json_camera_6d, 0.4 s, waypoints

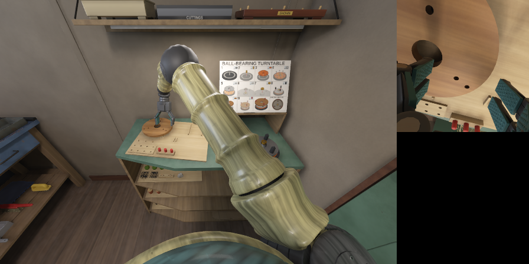R -228 -59 934, -5 95 31, 99 8 -9, 93. Camera 614, 0 -78 -63
{"arm": {"position": [-0.228, -0.059, 0.934], "rotation": [0.112, -0.306, 0.945, 0.992, 0.082, -0.091], "gripper": 0.093}}

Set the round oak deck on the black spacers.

{"arm": {"position": [-0.228, -0.038, 0.950], "rotation": [0.112, -0.306, 0.945, 0.992, 0.082, -0.092], "gripper": 0.093}}
